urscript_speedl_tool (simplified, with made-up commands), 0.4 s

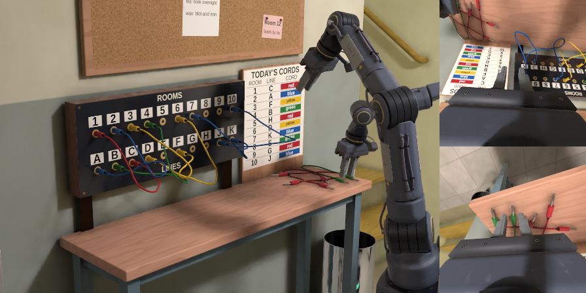R 427 591 2026, -13 97 22, -84 1 -54, 25. L 249 269 1835, -40 82 41, -71 0 -70, 26. Base. Camera 630, 0 24 97, 100 0 0

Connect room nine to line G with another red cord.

right: speedl(in_tool([0.014, 0.000, 0.050, 0.00, 0.00, 0.01]), a=5)
right: rq_move(197)
left: speedl(in_tool([0.000, 0.000, 0.000, 0.00, 0.00, 0.00]), a=5)
left: rq_move(196)
set_base([0.000, 0.000, 0.000])
